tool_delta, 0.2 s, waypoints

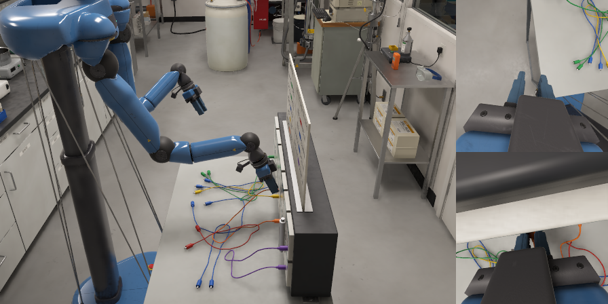R 153 960 1417, 42 91 -2, -4 0 -100, 14. L -149 871 1975, 47 87 -16, -33 0 -94, 28. Base. Camera 1094, -1 49 87, 100 3 0

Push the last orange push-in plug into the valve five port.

R510500507500506500486 L503499503500499500500
